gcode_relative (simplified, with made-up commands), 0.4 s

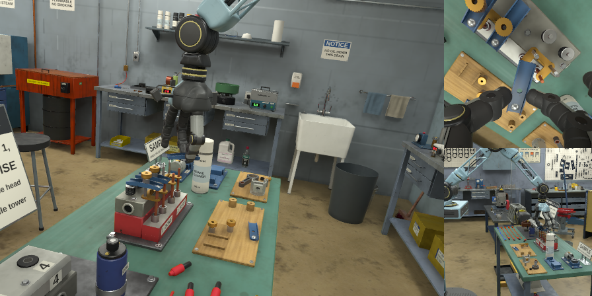R 762 -16 182, -1 0 -100, 76 -64 -1, 17, tips 0 -20 175, 30 94 176, 0 20 177, -30 94 176. Camera 392 674 415, 36 -89 -27, -91 -40 12

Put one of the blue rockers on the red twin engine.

G91 G1 X46.1 Y-13.5 Z1.5 A0.1 B0.0 C-16.3 S2.4
